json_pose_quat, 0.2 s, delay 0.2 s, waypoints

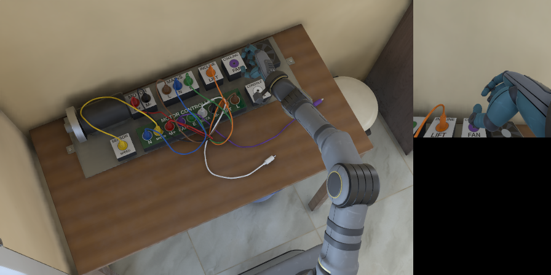R 696 -96 142, 59 49 -64, 81 -41 43, 11, tips 15 23 90, 14 56 91, 5 36 62. Base. Camera 90 265 1424, 32 -13 -94, -41 -91 -1
{"arm": {"position": [0.696, -0.096, 0.142], "rotation": [0.022, -0.726, -0.541, -0.423], "gripper": 0.011, "thumb": [0.015, 0.023, 0.090], "index": [0.014, 0.056, 0.091], "middle": [0.005, 0.036, 0.062]}, "base": [0.000, 0.000, 0.000]}

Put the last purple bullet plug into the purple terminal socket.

{"arm": {"position": [0.671, -0.127, 0.141], "rotation": [-0.065, -0.751, -0.549, -0.361], "gripper": 0.010, "thumb": [0.014, 0.023, 0.090], "index": [0.015, 0.056, 0.091], "middle": [0.005, 0.037, 0.062]}, "base": [0.000, -0.001, 0.000]}
